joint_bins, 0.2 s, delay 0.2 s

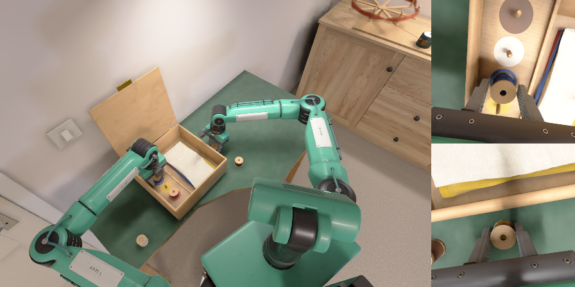R joints 85 42 -94 97 93 -77 -50, 597 -178 27, -5 17 -98, 97 25 -1, 38. L joints 90 35 -91 103 -90 89 -98, 571 128 94, 0 0 -100, 25 -97 0, 47. Torso joints 531. Base. Camera 29 182 1019, 48 -31 -82, -57 -82 -2

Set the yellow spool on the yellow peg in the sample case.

128 128 128 128 128 128 128 74 132 128 131 128 132 132 128 109 128 128 128 128
